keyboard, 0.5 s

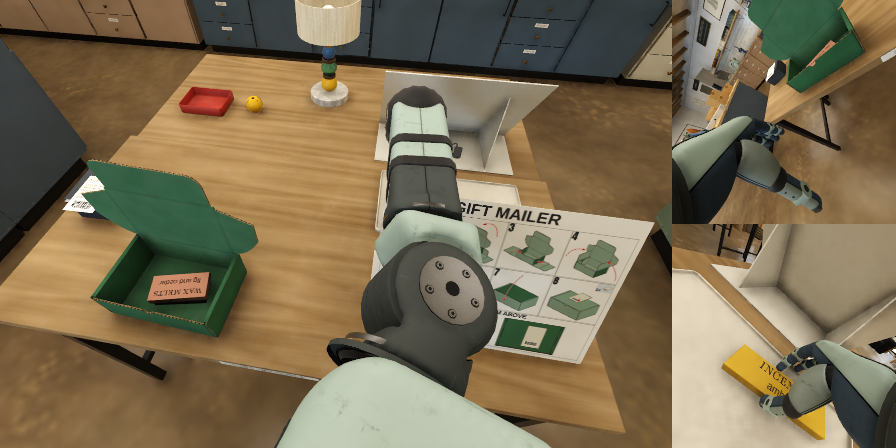R 248 643 502, 23 97 -4, -5 -3 -100, 48, tips 13 14 104, 17 62 105, 5 86 104, -9 85 101. L -406 504 -58, -10 99 3, 42 7 -90, 81, tips 13 11 103, 18 -89 104, 3 -89 105, -10 -90 102. Base. Head -61 53. Camera 666, 0 80 60, 100 0 0

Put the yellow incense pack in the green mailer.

R> r10 w1 x28 thumb 1 10 -3 index 0 -7 -2 middle 0 -5 0 ring 0 0 1 L> w1
